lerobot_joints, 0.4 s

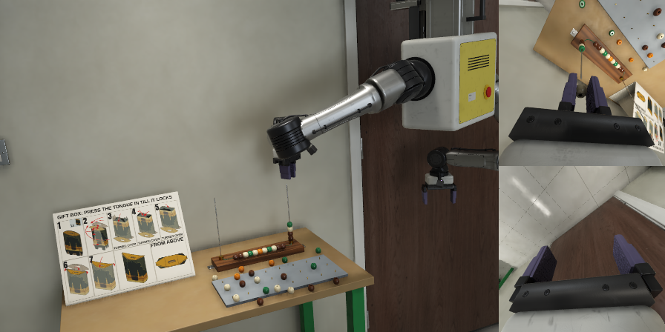R joints -41 4 -5 130 0 -89 58, 140 -220 850, 0 0 -100, 78 62 0, 94. L joints 51 62 -66 116 70 -87 56, 437 318 1048, 0 0 -100, -10 100 0, 19. Torso joints 503. Base. Camera -705 1537 1503, 72 -65 -24, -69 -72 -9
{"right_j1.pos": -41.2, "right_j2.pos": 3.9, "right_j3.pos": -5.0, "right_j4.pos": 130.4, "right_j5.pos": -0.2, "right_j6.pos": -88.9, "right_j7.pos": 57.9, "right_grip.pos": 100, "left_j1.pos": 51.5, "left_j2.pos": 61.7, "left_j3.pos": -66.1, "left_j4.pos": 115.5, "left_j5.pos": 69.7, "left_j6.pos": -87.4, "left_j7.pos": 56.1, "left_grip.pos": 20, "t1.pos": 503.2, "forward.pos": 0.0, "left.pos": 0.0, "turn_left.pos": 0.0}

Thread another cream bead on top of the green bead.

{"right_j1.pos": -41.2, "right_j2.pos": 3.9, "right_j3.pos": -5.0, "right_j4.pos": 130.4, "right_j5.pos": -0.2, "right_j6.pos": -88.9, "right_j7.pos": 57.9, "right_grip.pos": 100, "left_j1.pos": 49.2, "left_j2.pos": 60.6, "left_j3.pos": -67.2, "left_j4.pos": 113.4, "left_j5.pos": 67.2, "left_j6.pos": -84.9, "left_j7.pos": 55.3, "left_grip.pos": 16, "t1.pos": 503.1, "forward.pos": 0.0, "left.pos": 0.0, "turn_left.pos": 0.0}
